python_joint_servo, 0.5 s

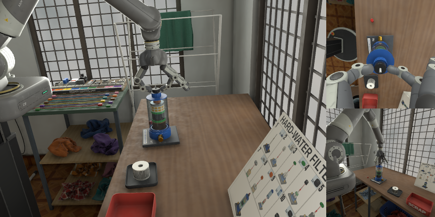R joints -24 32 2 98 -16 58 0, 574 237 1061, 0 0 -100, 98 18 0, 33, tips 0 -29 158, 30 125 157, 0 27 160, -30 124 157. Torso joints 871. Base. Camera 844 -839 1437, -21 90 -38, 98 19 -8
arm.servo_j([-0.411, 0.564, 0.026, 1.712, -0.288, 1.010, -0.002])
arm.gripper.move(0.033)
arm.move_thumb(0.000, -0.029, 0.158)
arm.move_index(0.030, 0.125, 0.157)
arm.move_middle(0.000, 0.027, 0.160)
arm.move_ring(-0.030, 0.124, 0.157)
torso.move(0.871)
base.move(0.000, 0.000, 0.000)

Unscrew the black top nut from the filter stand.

arm.servo_j([-0.606, 0.575, -0.227, 1.710, -0.112, 1.022, 0.963])
